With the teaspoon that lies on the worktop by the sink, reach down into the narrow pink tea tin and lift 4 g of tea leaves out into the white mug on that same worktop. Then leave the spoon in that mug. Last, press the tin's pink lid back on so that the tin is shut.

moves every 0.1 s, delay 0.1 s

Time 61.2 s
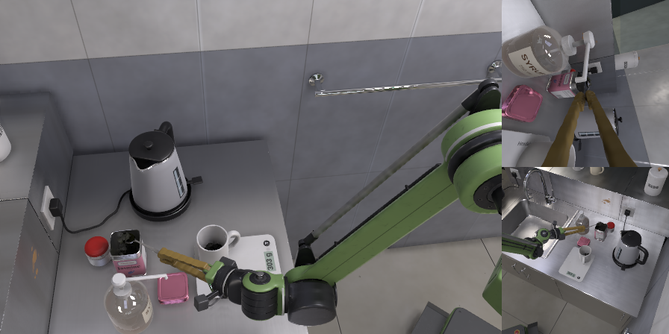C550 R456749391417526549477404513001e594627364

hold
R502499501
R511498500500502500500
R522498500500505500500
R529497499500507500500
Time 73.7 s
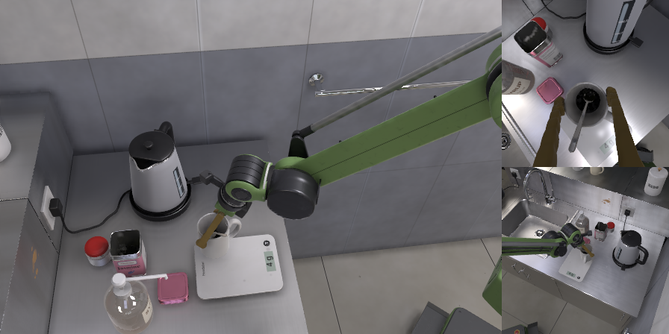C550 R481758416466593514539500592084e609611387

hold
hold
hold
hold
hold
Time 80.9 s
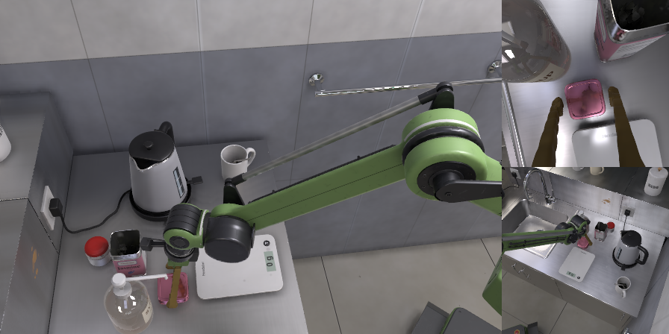C550 R457787391479598497487500599092e585644381

hold
hold
R500499501500500500460
R500499501500500500460
R501499501500500500460
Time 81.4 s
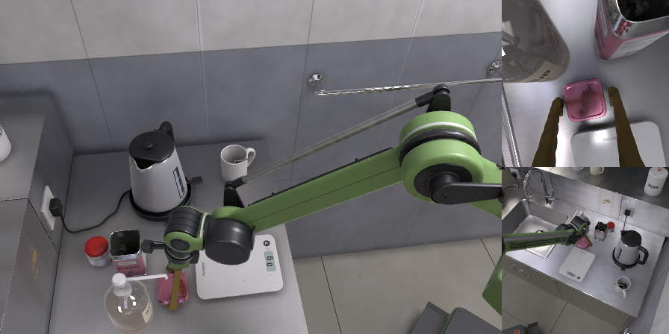C550 R457788391479598497487500599090e584645381

R501499501500500500460
R501499501500500500490
R500499501500500500490
R500499501500500500490
hold
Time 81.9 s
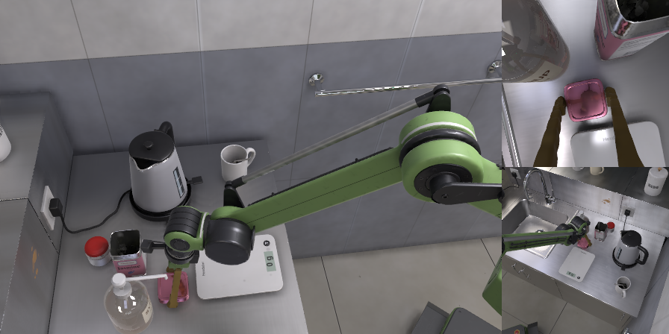C550 R457788391480598497487500599081e584645381

hold
hold
hold
hold
R501486501
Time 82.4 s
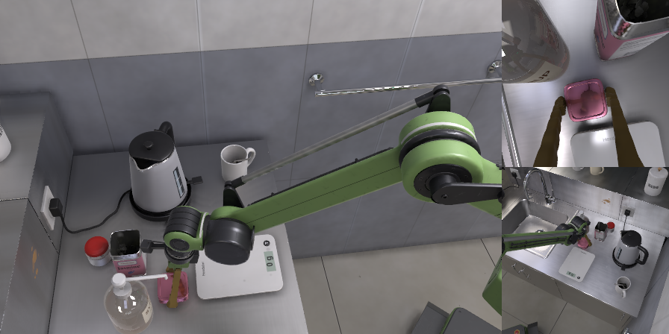C550 R457788391480598497487500599081e584645381

R501472504
R501462513
R500458522
R501455528
R500455529
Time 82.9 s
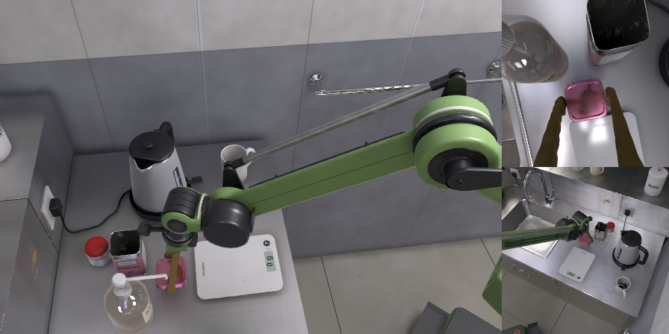C550 R457771397480598497487500599081e591634385

R494459528
R485463525
R470476515
R456491504
R452500498
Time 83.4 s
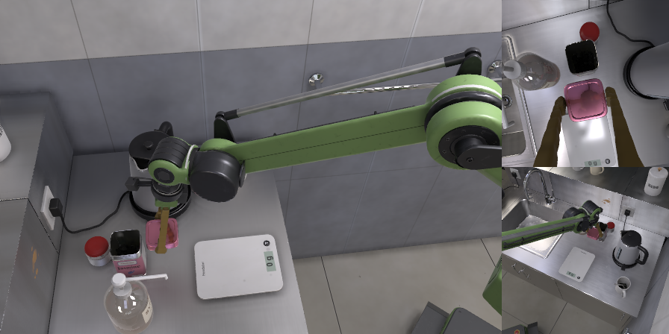C550 R447752409481598497487501599081e588639388

R457501497
R464501498
R470502497
R480501497
hold
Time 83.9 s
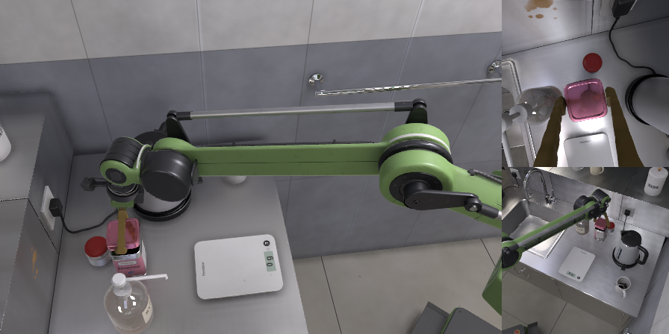C550 R426753407480598497487500599081e578664388

hold
R501499501500499501500
hold
R500500501500500500500
R503502501
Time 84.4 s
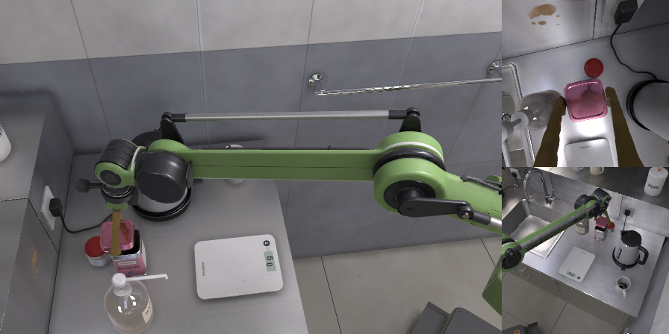C550 R425753407479598497486500599081e578663388

R508508502
R509510503500499500500
R506509502
R503508501
R501506501
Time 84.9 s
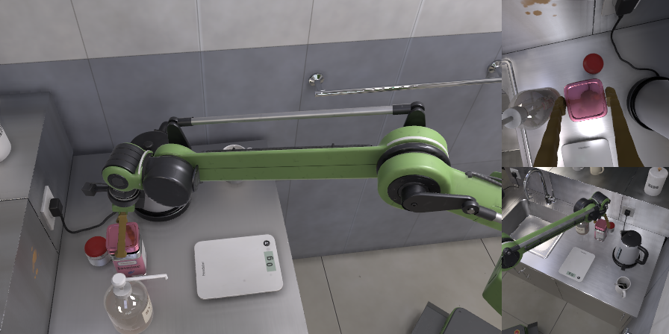C550 R428758407479598497485500599081e579660388

R501505501
R501505501
R501505500
R500507501
R500508502
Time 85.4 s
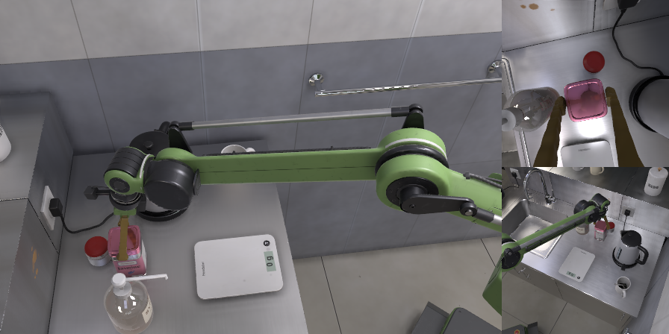C550 R428760407479598496486501599081e579662389

hold
R500507501
hold
hold
R500502502
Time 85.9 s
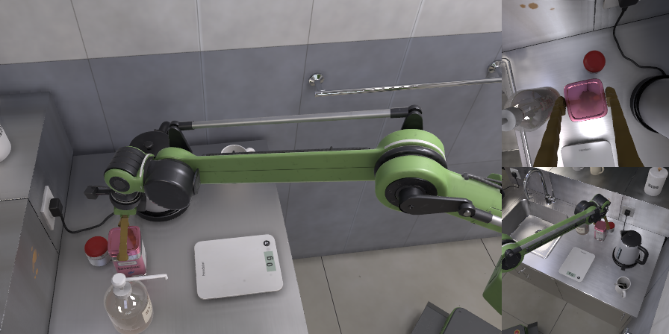C550 R429760407480598495486502599081e579663389

R500498502
R500497500
R501496499
R501496500
hold
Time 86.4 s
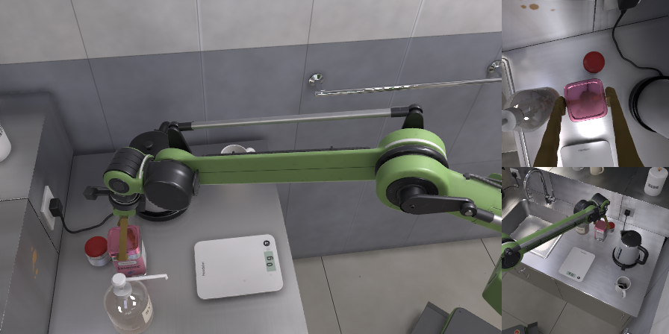C550 R428759407479598497485500599081e579661388

hold
hold
R501501501
R501502501
R501503501
